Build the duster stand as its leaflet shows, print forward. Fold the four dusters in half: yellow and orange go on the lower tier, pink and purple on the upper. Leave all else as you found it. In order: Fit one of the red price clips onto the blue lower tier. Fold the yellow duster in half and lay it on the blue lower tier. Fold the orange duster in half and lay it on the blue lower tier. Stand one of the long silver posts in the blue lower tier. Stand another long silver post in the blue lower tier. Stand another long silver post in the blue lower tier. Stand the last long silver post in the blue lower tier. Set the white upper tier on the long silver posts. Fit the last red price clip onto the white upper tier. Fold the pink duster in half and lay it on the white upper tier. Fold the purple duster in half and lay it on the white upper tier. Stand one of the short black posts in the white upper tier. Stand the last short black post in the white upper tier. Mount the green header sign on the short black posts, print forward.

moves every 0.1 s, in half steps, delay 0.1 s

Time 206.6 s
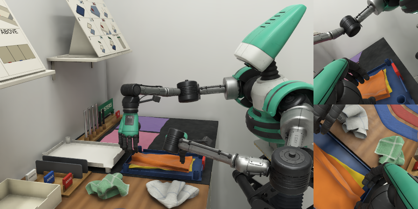C514 R478613543508593537488538408038t515521624i521573625m504573625r488574622l472576609e535572603 L523612518510589544491545411038t515479624i521427625m504426625r487426622l472424610e583586433

R502474501487500503500i500501500l500501500 L499478498491502504500t501502500l500499500
R502480501489500501500i500501500 L500482500493500502500
R501484502491500502500 L500486500496500501500
Le498490499
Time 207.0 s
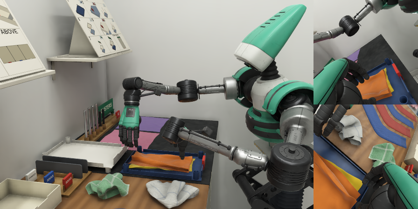C514 R478608542506596527487527405041t515519624i521575625m504575625r488575622l472577609e535573608 L522607517508592537490538408041t515481624i521425625m504425625r487425622l472423610e582584433

R500496500 L500498500498500499500
hold
hold
R502502501498500499500 L502496494500496500500
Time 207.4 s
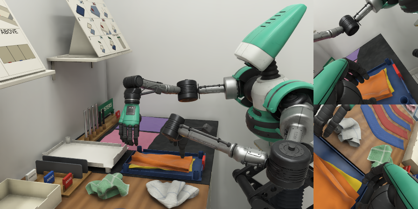C514 R479607542505597525487525404041t515519624i521575625m504575625r488575622l472577609e535572609 L522606517508593536490537408041t515481624i521425625m504425625r487425622l472423610e581582433

R502504501496502501500 L503490488500494500500
R503508503491502502500 L503484482498490501500
R505510503489504503500 L502480476496486501500
R505518503487504503500 L504474468496480501500
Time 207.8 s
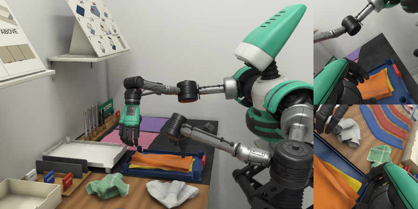C514 R479607542505597522486522403041t515519624i521575625m504575625r488575622l472577609e535574611 L523605515507593536493536407041t515481624i521425625m504425625r487425622l472423610e584581431

R507522506484504504500 L504470462496478501500
R506528508482504504500 L505470460494476500500
R506530510482506506500 L505470460494476500500
R506534510482506506500 L505470460494476500500
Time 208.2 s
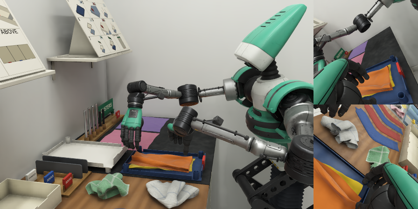C514 R480612543503599511483512402041t515519624i521575625m504575625r488575622l472577609e537581619 L523599507501594533507533406041t515481624i521425625m504425625r487425622l472423610e592575427

R506534510484504504500 L505468458493478502500
R505538512487504503500 L505468460493478502500
R505540512489504503500e518526532 L505470460496478501500
R503538511491502502500 L503472466496480501500
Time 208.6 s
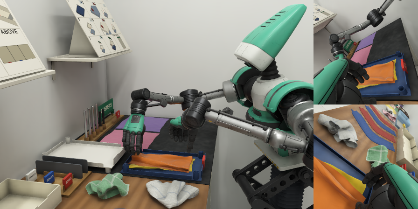C514 R481619545500600500479500402041t515519624i521575625m504575625r488575622l472577609e541588626 L524593498495596528523529407041t515481624i521425625m504425625r487425622l472423610e602569424

R503534511 L501476471496482501500
R502528509 L502484478496488499500
R502520507 L502488484498492499500
R501510504
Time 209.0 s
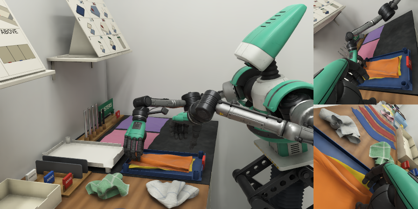C514 R481626547499600496478496403041t515519624i521575625m504575625r488575622l472577609e544592630 L524588492491597525535526410041t515481624i521425625m504425625r487425622l472423610e608565423

L501498498
R500500500
hold
hold
hold
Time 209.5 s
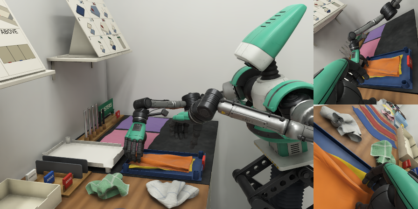C514 R481628547499600496478496403041t515519624i521575625m504575625r488575622l472577609e544593630 L524588491491597524536526410041t515481624i521425625m504425625r487425622l472423610e609565423

R501498502
R501498504
R502500507
R502502509
R503502513
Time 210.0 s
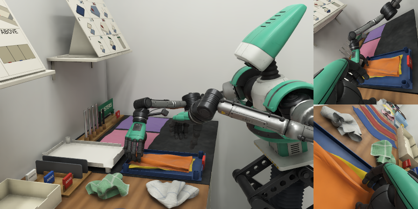C514 R482628548499600496478496403041t515519624i521575625m504575625r488575622l472577609e544593631 L524588491491597524536526410041t515481624i521425625m504425625r487425622l472423610e609565423

R505502514
R504504516
R504504516
R503504513
